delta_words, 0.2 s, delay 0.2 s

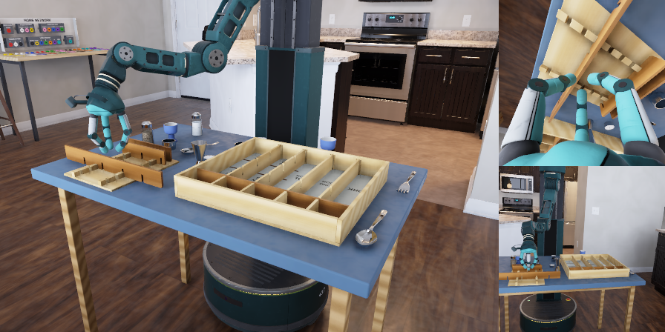R -375 332 1003, 0 100 -1, 53 0 85, 23, tips 0 -19 152, 17 10 153, -17 10 152. Base. Camera 415, 0 36 93, 100 -1 0

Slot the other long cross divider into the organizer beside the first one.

R down 6 tipaway 0 close 4t500503500i497499500m502499500
